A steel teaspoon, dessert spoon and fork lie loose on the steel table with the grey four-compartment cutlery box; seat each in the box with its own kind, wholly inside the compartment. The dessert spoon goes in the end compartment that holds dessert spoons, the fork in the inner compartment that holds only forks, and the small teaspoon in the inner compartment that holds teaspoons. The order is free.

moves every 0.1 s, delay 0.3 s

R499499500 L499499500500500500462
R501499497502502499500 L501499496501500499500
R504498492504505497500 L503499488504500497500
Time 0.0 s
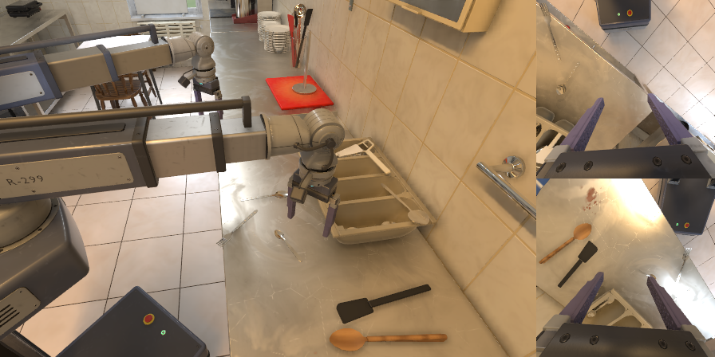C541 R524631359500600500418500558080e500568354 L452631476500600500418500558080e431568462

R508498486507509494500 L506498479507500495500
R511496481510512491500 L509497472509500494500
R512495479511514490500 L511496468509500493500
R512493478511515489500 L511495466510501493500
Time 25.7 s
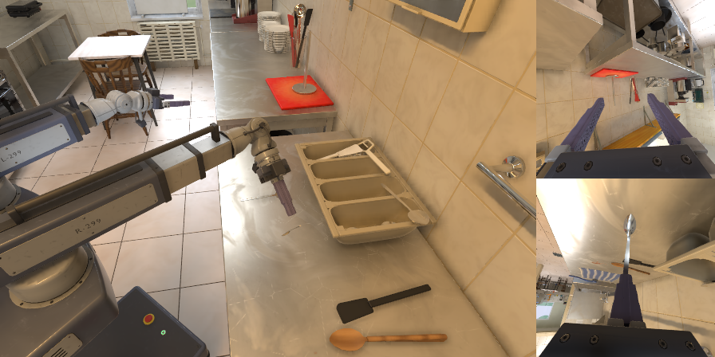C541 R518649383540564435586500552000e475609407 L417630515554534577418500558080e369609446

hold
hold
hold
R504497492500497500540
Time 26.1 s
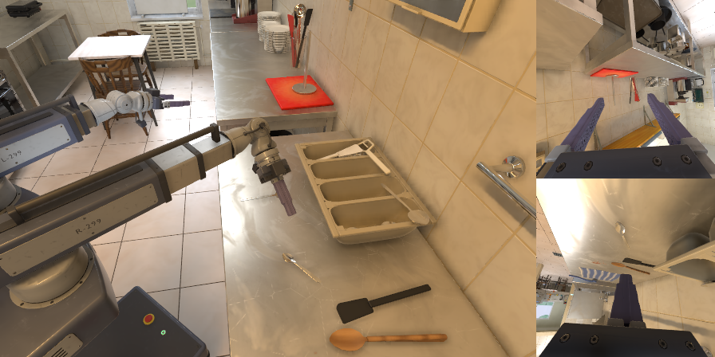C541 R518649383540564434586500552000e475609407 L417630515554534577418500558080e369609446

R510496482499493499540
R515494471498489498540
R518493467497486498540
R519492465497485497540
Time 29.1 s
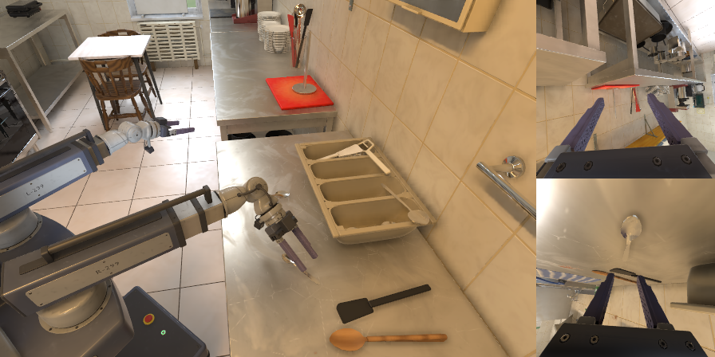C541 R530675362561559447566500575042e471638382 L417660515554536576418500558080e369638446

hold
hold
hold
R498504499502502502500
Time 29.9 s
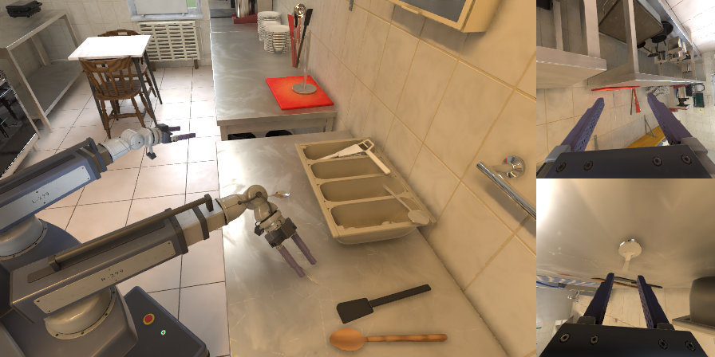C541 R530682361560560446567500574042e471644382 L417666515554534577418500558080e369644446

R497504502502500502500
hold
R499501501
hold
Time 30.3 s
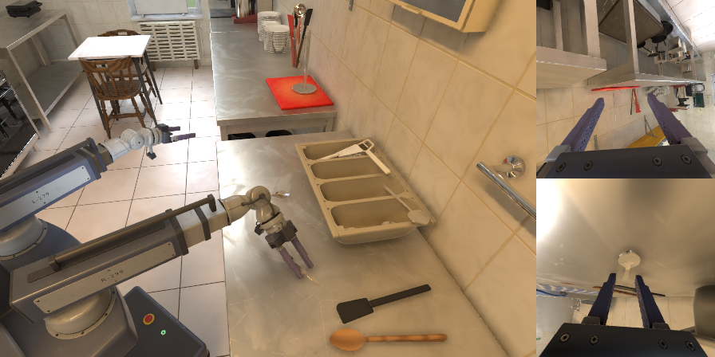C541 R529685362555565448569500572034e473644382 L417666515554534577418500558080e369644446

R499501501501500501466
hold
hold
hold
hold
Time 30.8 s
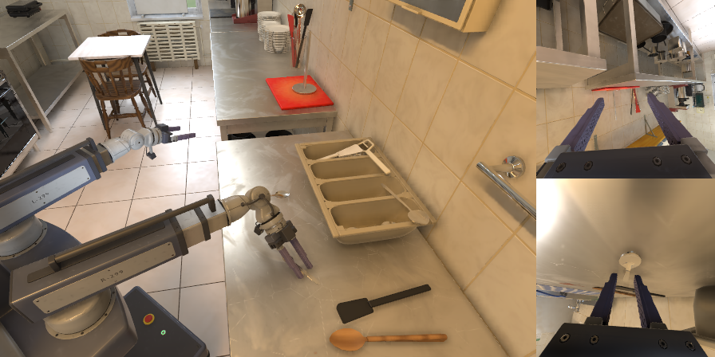C541 R528685362555566448569500573026e473644381 L417666514554534577418500558080e369644446

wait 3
R501499500 L500498500
R501495500e501494500 L500493500e500494500
R501487500e501487500 L500486500e500487500
R500478500e500480501 L500478500e500480500
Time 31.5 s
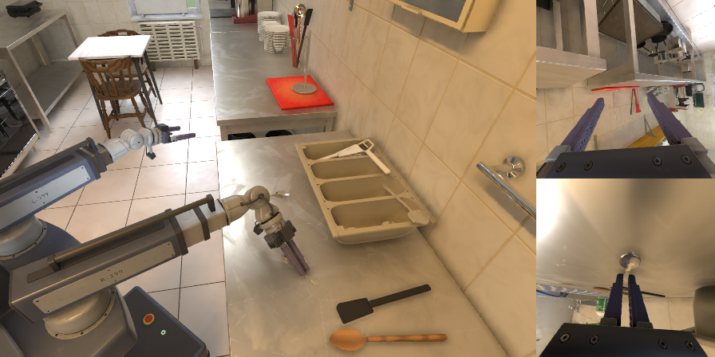C541 R528685362555566448569500573009e473644382 L417666515554534577418500558080e369644446

R500471500e499476502 L500472500e500476500
R500466500e498474503 L500467500e499474499
R500467500500500500500e498475502 L500468500e499475499
R500470500e499476501 L499471500e500476500
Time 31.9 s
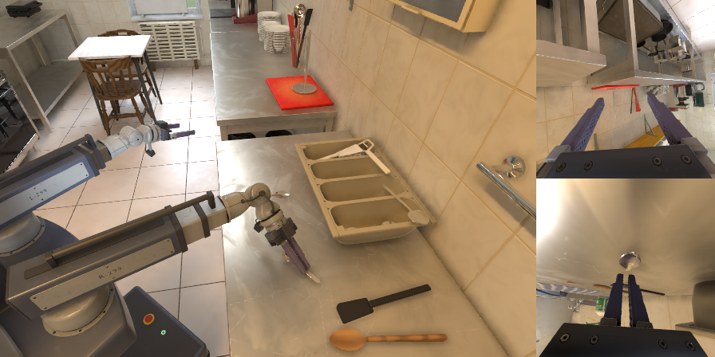C541 R528681362554566449569500573009e473640381 L417661515554534577418500558080e369640446

R500471500e500475501 L500472500e500475500
R500471500e500475501 L500472500e500475500
R499471500e500476501 L500472500e500476500
R499471500e499475501 L499472500e500475500
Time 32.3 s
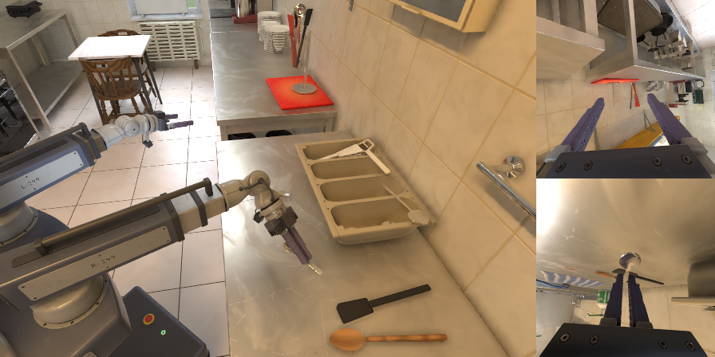C541 R528671362556565448569500573009e472629382 L417651514555533577418500558080e368629446

R500472500e500475500 L499472500e500475500
R500472500e500475500 L499472501e500475500
R500475500e501475500 L500475501e500475501
R499480500e502478499 L500481500e501478501
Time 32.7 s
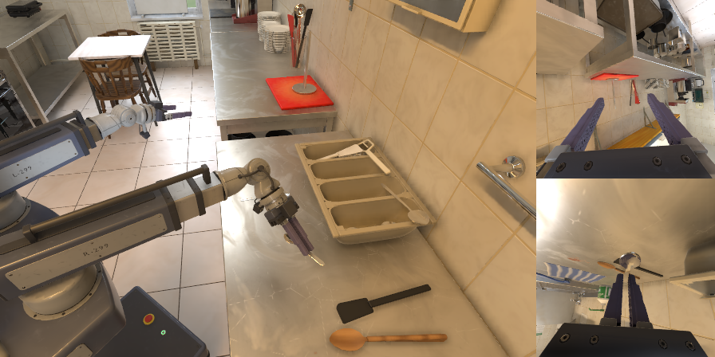C541 R528660362556565448569500573009e472620382 L417640514555533577418500558080e368620446

R500488500e501487499 L500489500e501487501
hold
hold
hold
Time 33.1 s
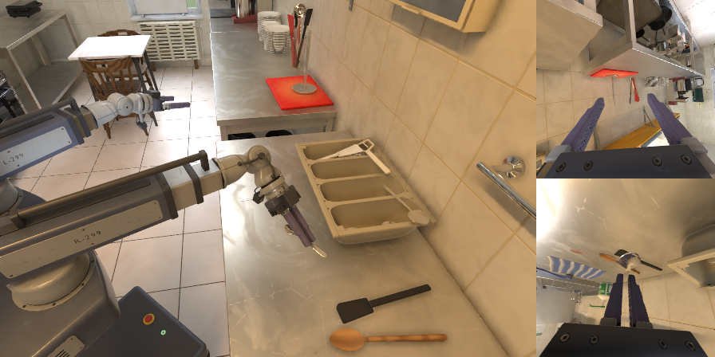C541 R528652362555566448569500573009e473610381 L417632515554534577418500558080e369610446

hold
R499499514500496500500
R499499530500491500500
R499498548500486499500
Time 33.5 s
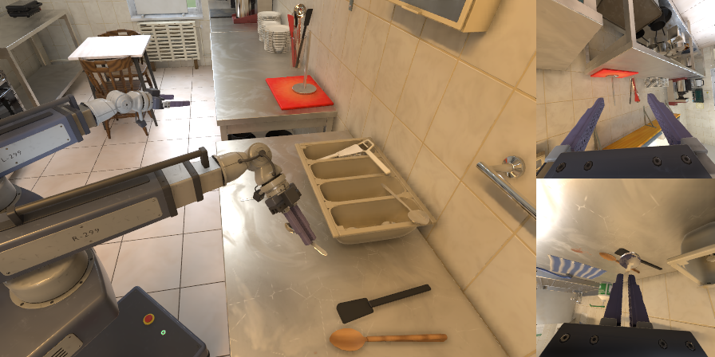C541 R528650362555566449569500573009e473609381 L417630515554534577418500558080e369609446

R499498558500483499500
R498498562500481499500
R498499563500480500500
R498499564500480500500
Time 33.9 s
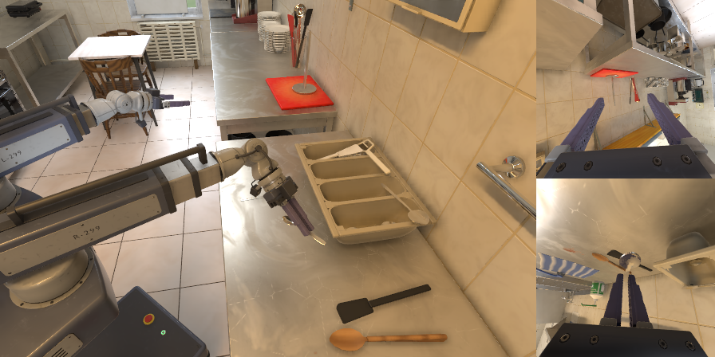C541 R528650372560566454561500579009e470609386 L417630515554534577418500558080e369609446

R499499564500481500500
R499498564500480499500
R499498563500480499500
R499498563500480499500
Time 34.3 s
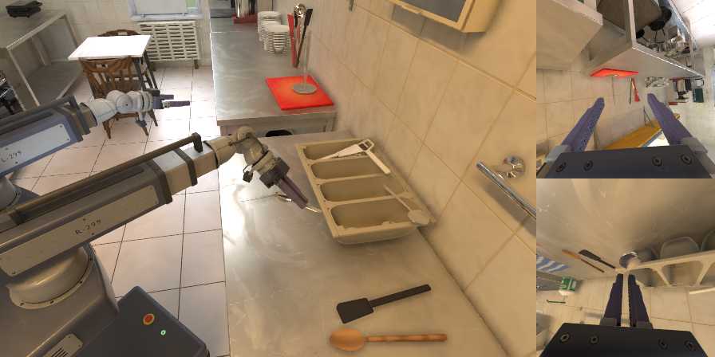C541 R528650393569565468542500591009e466609398 L417630515554534577418500558080e369609446

R501499563501481500500
R513502558501482501500
R527505551500483503500
R541508539500485505500
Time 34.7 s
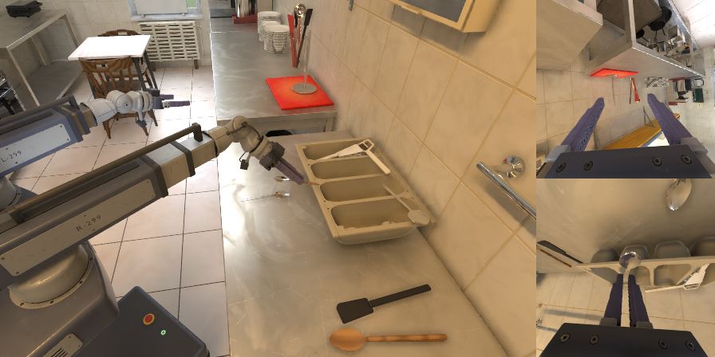C541 R528649422576565489514500599009e463609410 L417630515554534577418500558080e369609446

R549511530500488507500
R551515521499492510500
R551518516498495512500
R549520511498498514500
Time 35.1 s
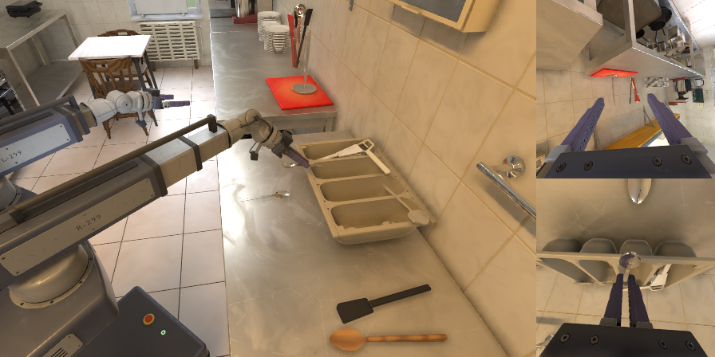C541 R534651440574567505493500600009e474609419 L417630515554534577418500558080e369609446

R548519509498500515500
R546515508498500512500
R544510508498500509500
R539505506499500506500
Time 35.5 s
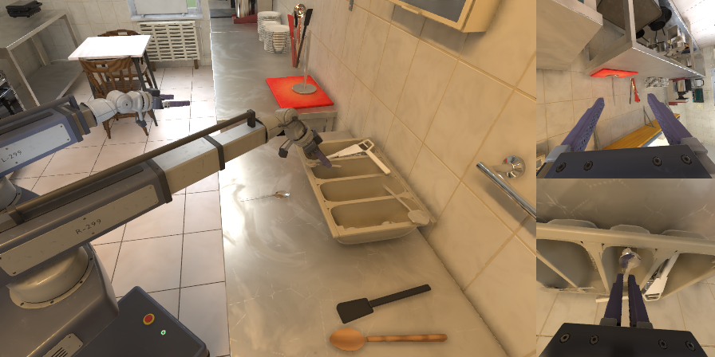C541 R554657449563577511483500599009e499609426 L417630515554534577418500558080e369609446

R531502505
R518500502
R507499501
hold
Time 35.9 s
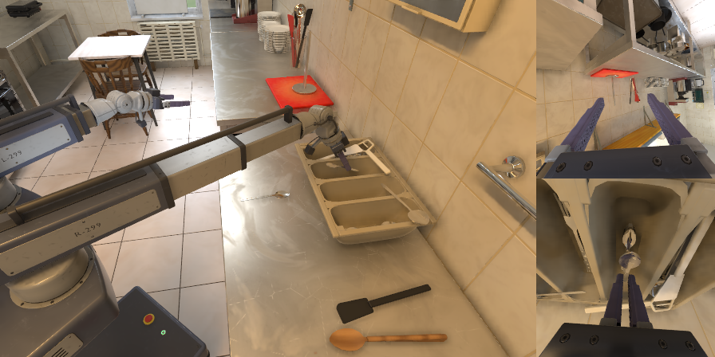C541 R574663452550586509483500599009e523609431 L417630515554534577418500558080e369609446

hold
L499500499
R499504500e499505500 L499504499e500505500
R499512500e499514500 L499513500e500514500
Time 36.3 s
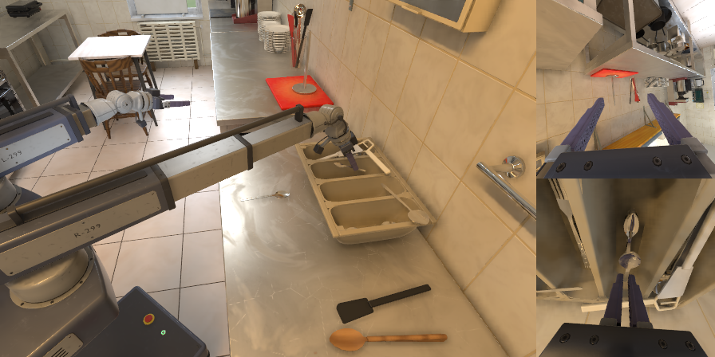C541 R579663453549587509483500599009e528609432 L417630515554534577418500558080e369609446

R499522500e501521501 L500522500e500521501
R500526500e502525501 L500527500e501525501
R500526500e502525501 L500526500e500525500
R500521500e500523500 L499521500e500523500
R499512500e499514500 L499512500e499514500
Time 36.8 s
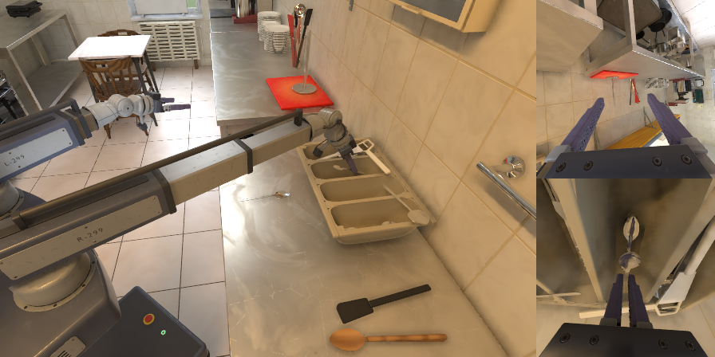C541 R579668453549587509483500599009e528613432 L417635515554535577418500558080e369613446

hold
hold
hold
hold
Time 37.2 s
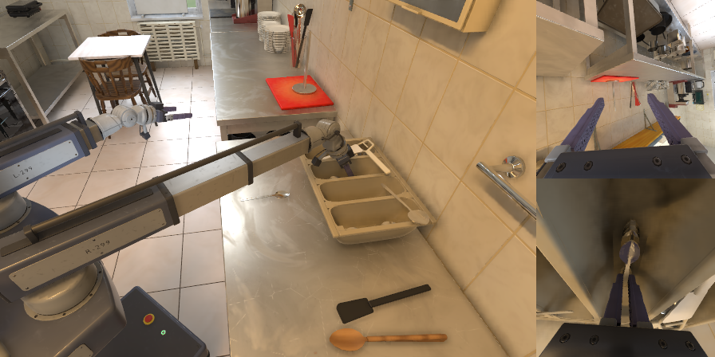C541 R579676453550586509483500599009e528622432 L417644515554534577418500558080e369622446

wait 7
R499499500500500500515
hold
hold
hold
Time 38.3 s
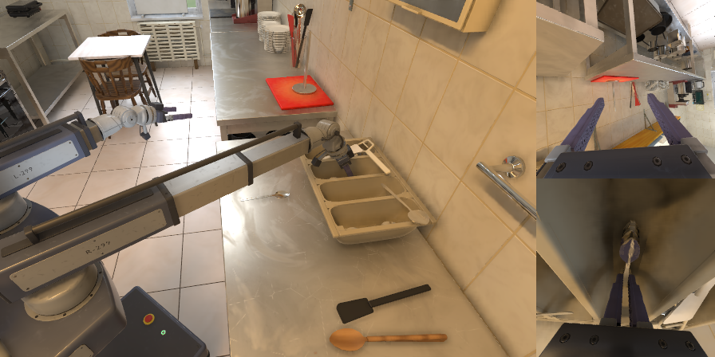C541 R579676453550586509483500599009e528622432 L417644515554534577418500558080e369622446

hold
hold
R499497499500500499500
R497492499501500494500
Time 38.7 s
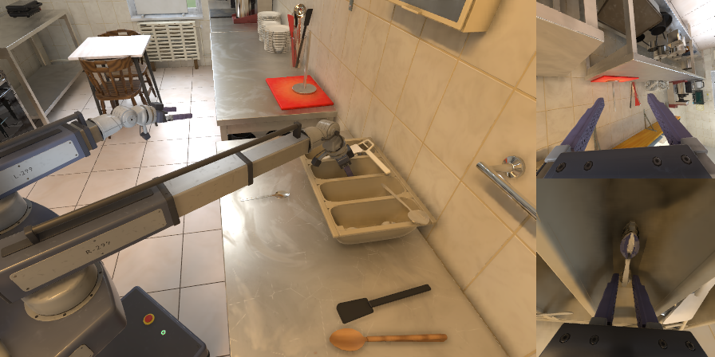C541 R579676453549586509483500599024e527622432 L417644515554534577418500558080e369622446

R493486498502500489500
R489478498503500484500
R485472497503500481500
R479468496503500480500
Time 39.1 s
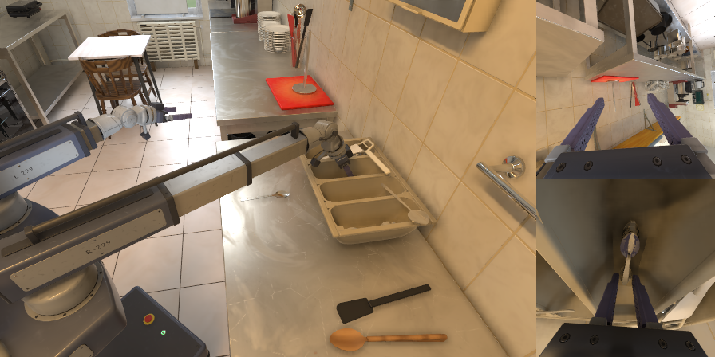C541 R578675453553584509483500599024e526622432 L417644515554534577418500558080e369622446

R471467495503500480500
R461466493504500481500
R453468492503500483500
R447473492503500486500
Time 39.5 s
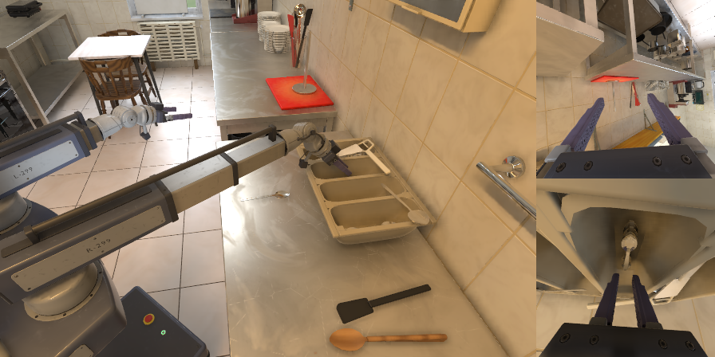C541 R573666452570571512483500599024e510622428 L417644515554534577418500558080e369622446

R444481493502500490518
R441489494
R441495494
R440499494
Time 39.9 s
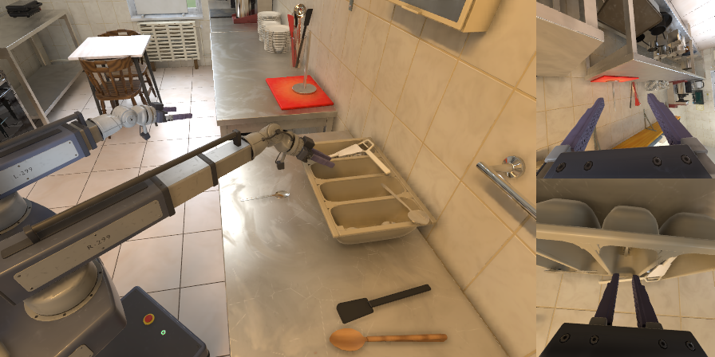C541 R556655449584552515483500599024e486622422 L417644515554534577418500558080e369622446

R441502492499500502500
R442506487499500503500
R444508484499500505500
R448510481499500506500
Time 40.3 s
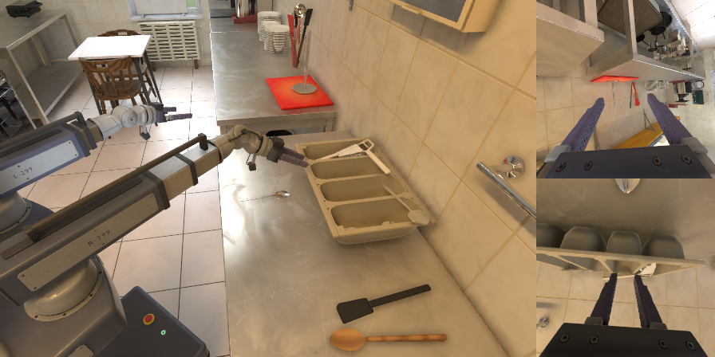C541 R530652446586548515483499599035e463622418 L417644515554534577418500558080e369622446

R453511482499500506500
R462510484499500506500
R472507488499500505500
R485504493
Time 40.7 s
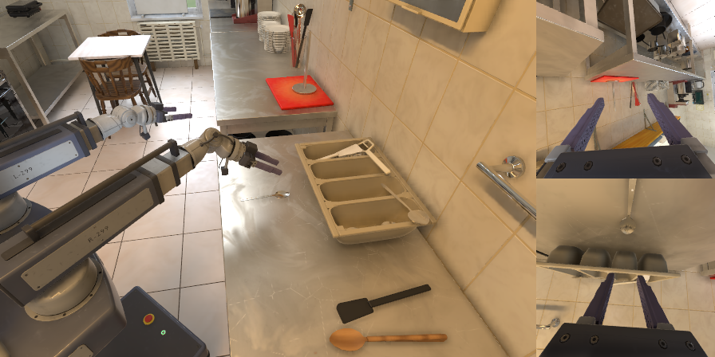C541 R509656440583554515483500599042e445622411 L417644515554534577418500558080e369622446

R495501497
hold
hold
R500500500
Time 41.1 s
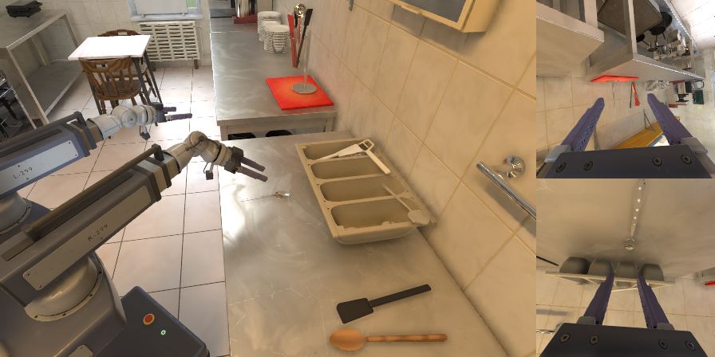C541 R499658436580558514483500599042e436622406 L417643515554534577418500558080e369622446

R500505500e500505500 L500505500e500505500
R500513500e500514500 L500513500e500514500
R500522500e501521500 L500522500e500521500
R500528500e502525500 L500528500e500525500
R500531500e502525501 L500531499e501525501
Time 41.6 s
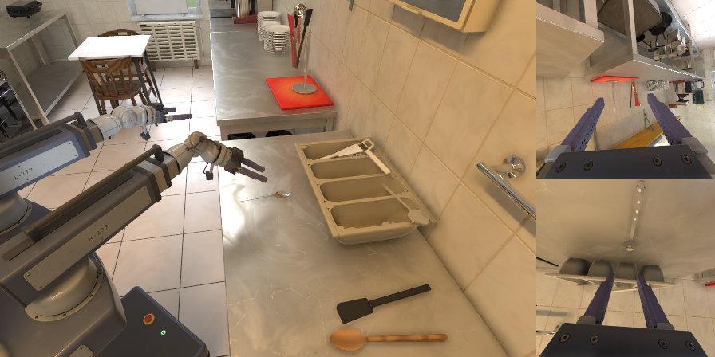C541 R499659436580558514483500599042e436622406 L417645515554534577418500558080e369622446

R500529500e502525500 L500530499e501525501
R500527500e501525500 L500527500e500525500
R500525499e500524500 L500525500e500524500
R500522500e498524499 L500521500e499524499
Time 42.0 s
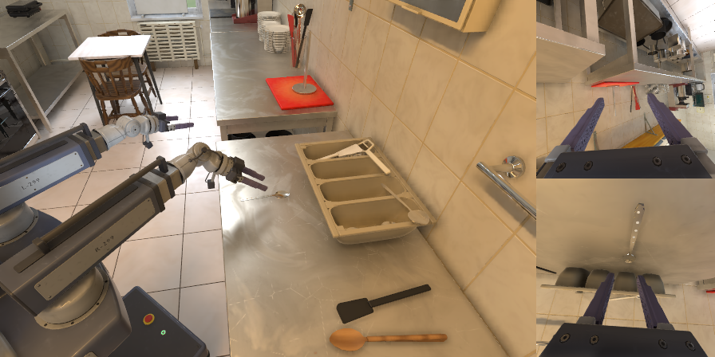C541 R499670436579559514483500598042e437631406 L417655515554536576418500558080e369631447

R500515500e498519499 L500514500e499519499
L500506500
hold
hold
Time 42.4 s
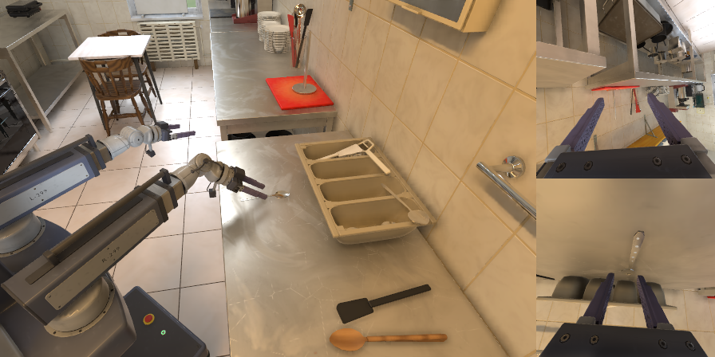C541 R499678436580559514483500599042e437641406 L417663515554535577418500558080e369641446

R495504502500499503500
R491509504499498505492
R490510504499498506500
R491509502499499506500
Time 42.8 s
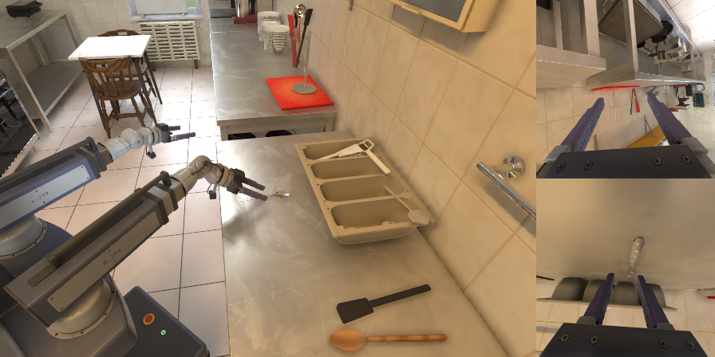C541 R499680436580558514483500598042e436644406 L417665515554534577418500558080e369644446

R494507500
R496504499499500503500
R498502500
hold
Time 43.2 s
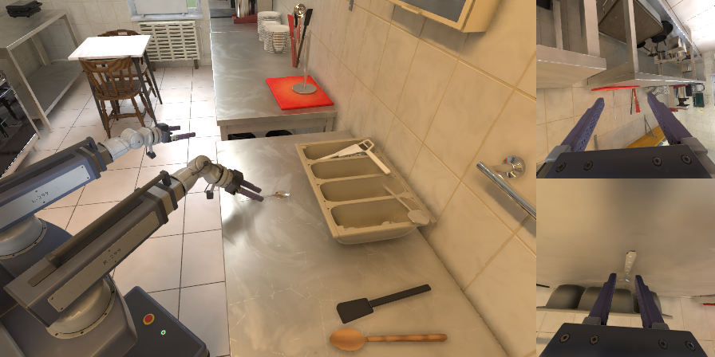C541 R496684437575564515481500598034e436644406 L417665515554534577418500558080e369644446

hold
R500499500500500500466
hold
hold
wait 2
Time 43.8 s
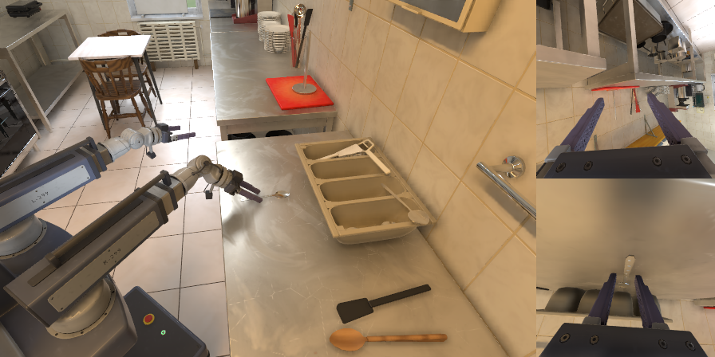C541 R495685437574566515481500598034e436644407 L417665515554534577418500558080e369644446

hold
hold
hold
hold
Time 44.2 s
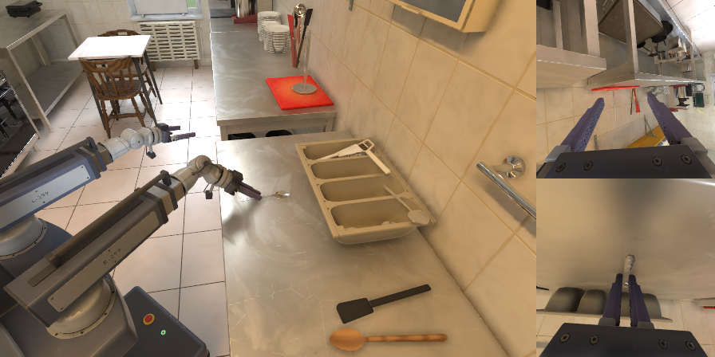C541 R495685438574566515481500598011e436644407 L417665515554534577418500558080e369644446

hold
R500498499 L500498500
R500493499e500494499 L500493500e500494500
R500486500e500486499 L500486500e500486500
R500478500e499480500 L499478499e499480499
R500471500e498476499 L499471499e499476499
R500467500e497475498 L500468500e499475499
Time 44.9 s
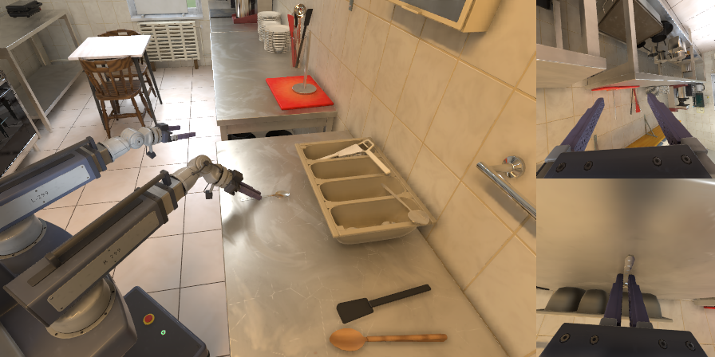C541 R495685437574566514481500598009e436643407 L417665515554534577418500558080e369643446

R500468500e497475499 L500469500e500475499
R500470500e498475499 L500470500e500475500
R500472500e499475499 L500472500e500475500
R500472500e499476499 L500473500e500476500
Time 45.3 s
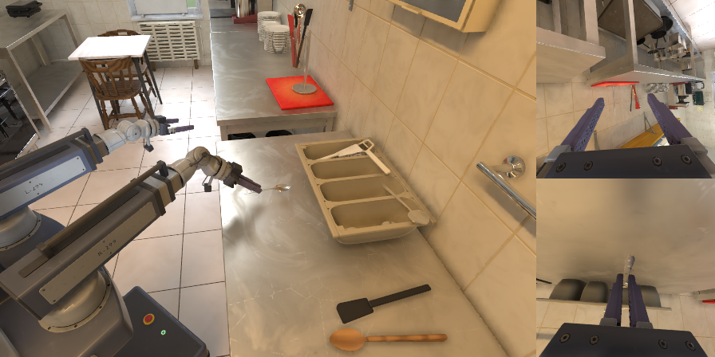C541 R495675437575565515481500598009e436634407 L417655515554533577418500558080e368634446

R500472500e499475499 L500473500e500475500
R500471500e499475499 L500472500e500475500
R499471500e499476499 L500471500e500476499
R499471500e499475499 L500472500e500475500
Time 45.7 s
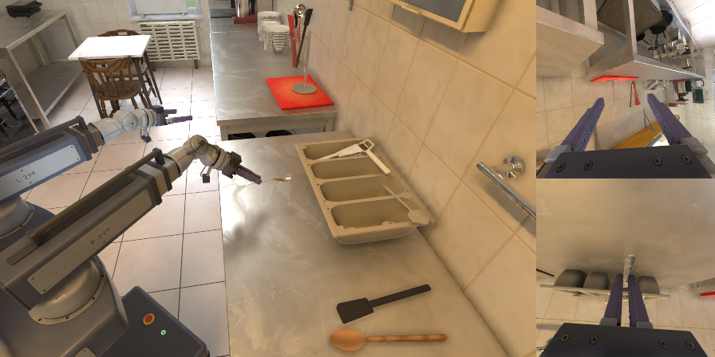C541 R495665437575565515481500598009e436624407 L417645515554533577418500558080e368624446

R500475500e501475500 L500476499e500475500
R500481499e503479500 L500482499e501479501
hold
hold
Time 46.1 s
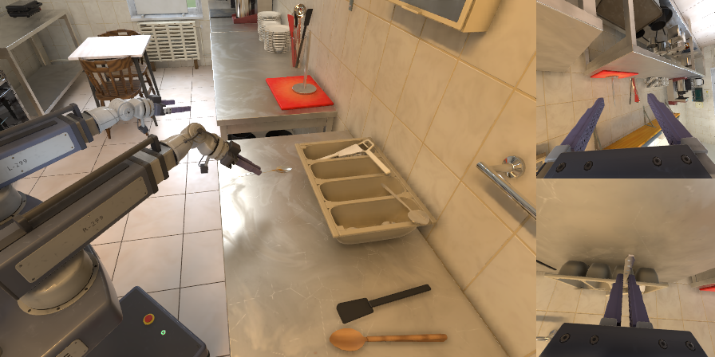C541 R495656438575565515481500598009e435614407 L417636515554533577418500558080e368614446

hold
hold
hold
R510498490
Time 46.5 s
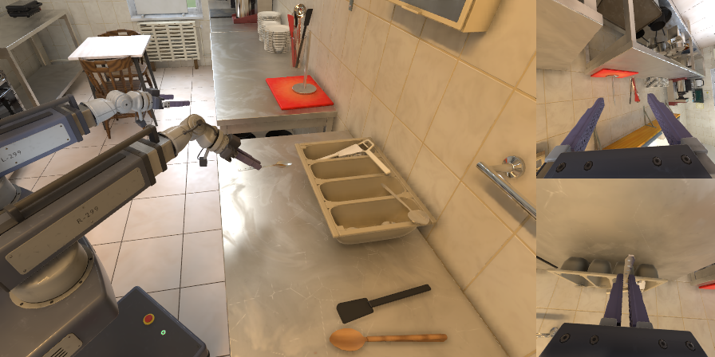C541 R495650437574566515481500598009e436609407 L417630515554534577418500558080e369609446

R521498479
R533498466 L500499500
R539498459500501499500
R543497454
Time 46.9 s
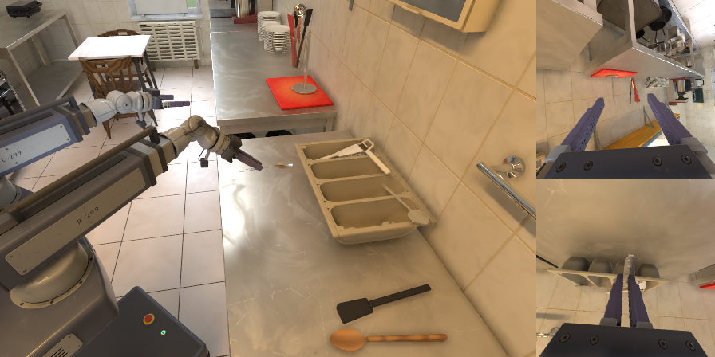C541 R497650435574566514481500598009e437609406 L417631515554534577418500558080e369609446

R544497454500501499500
R543497455500501499500
R543497455500501499500
R545498457
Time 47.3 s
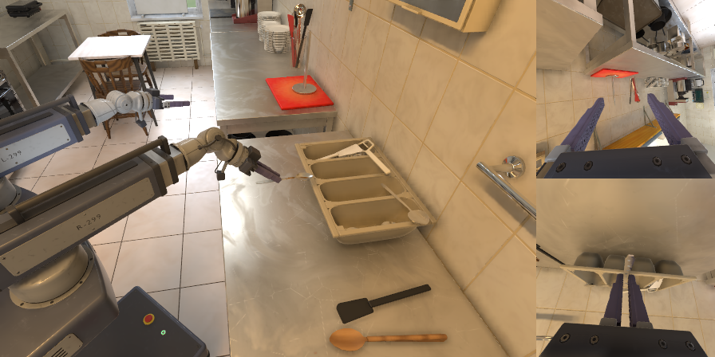C541 R512650419574565514481500598009e447609394 L417630515554534577418500558080e369609446

R548500460500501500500
R553503470499501502500
R557506479499501504500
R558511489498501508500
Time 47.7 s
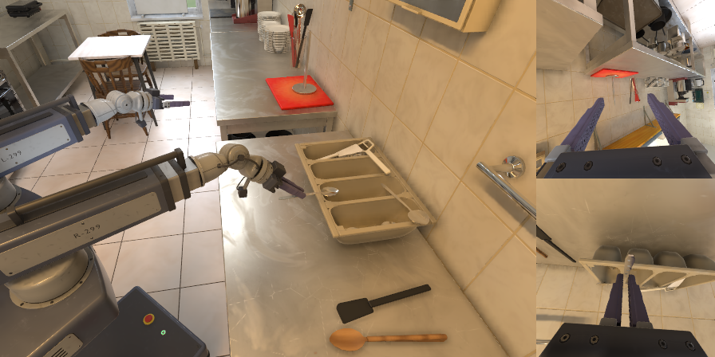C541 R530650402575565514482500598009e460609381 L417630515554534577418500558080e369609446

R556516495498501511500
R552521501497500515500
R547523505497500517500
R544520507497500516500
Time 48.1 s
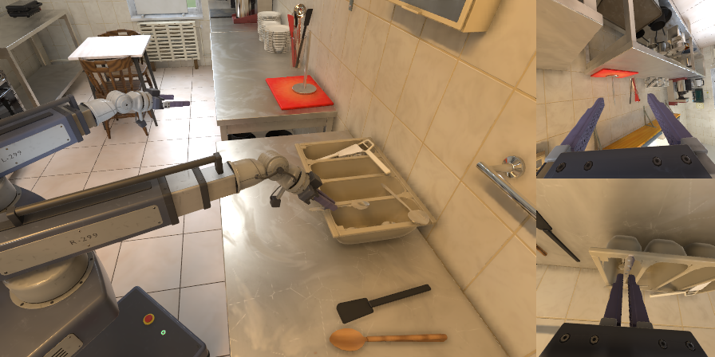C541 R551653395570570512483500599009e482609376 L417630515554534577418500558080e369609446

R542514508498500512500
R538507507499500507500
R531502506499500503500
R518500503
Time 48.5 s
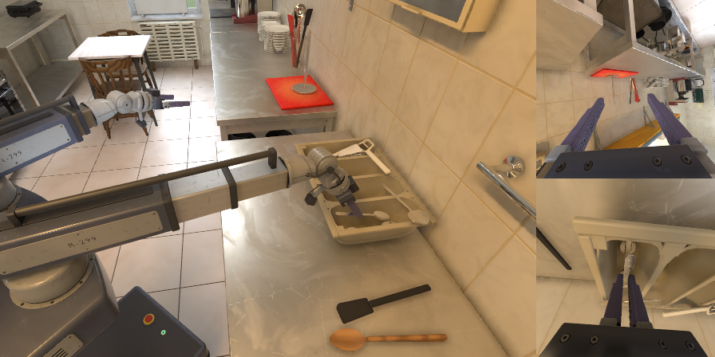C541 R570662396554584509483500599009e510609380 L417630515554534577418500558080e369609446

R507499501500500500500
hold
R499498500
hold
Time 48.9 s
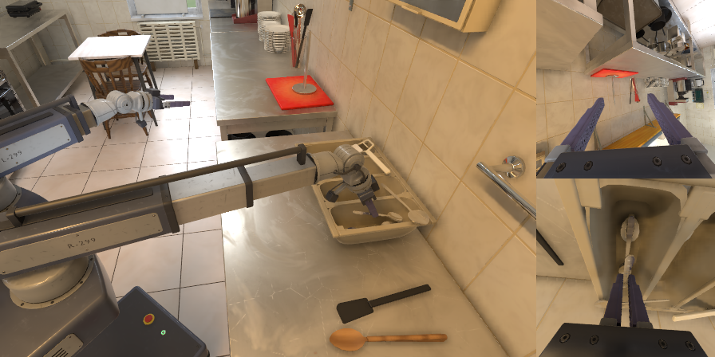C541 R581663398549587509483500599009e526609384 L417630515554534577418500558080e369609446

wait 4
R499501500 L499501500
R499507500e500508501 L499508500e500508500
R499516500e501517501 L499517500e500517500
R499525501e502523501 L500525500e501523501
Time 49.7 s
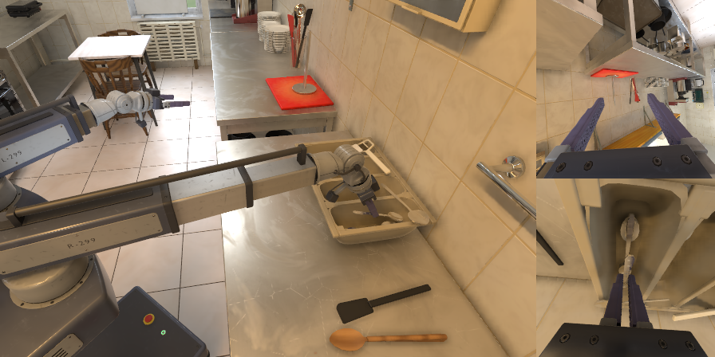C541 R581663398550586509483500599009e527609384 L417630515554534577418500558080e369609446

R500529501e504525501 L500529500e501525501
R500529500e504525501 L500529500e501525501
R500525500e500525500 L499525500e500525500
R499518500e497521499 L499517500e499521499
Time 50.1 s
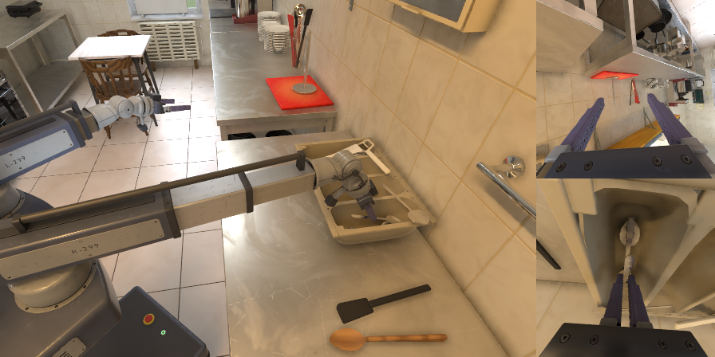C541 R581667398549586509483500599009e527614384 L417635515554534577418500558080e369614446

R499509500 L499508500
hold
hold
hold
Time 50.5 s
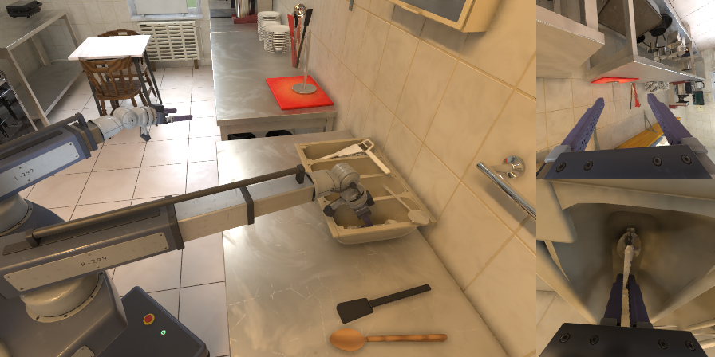C541 R581678399549587509483500599009e527624384 L417646515554535577418500558080e369624446

R500499500500500500516
hold
hold
R499499500
hold
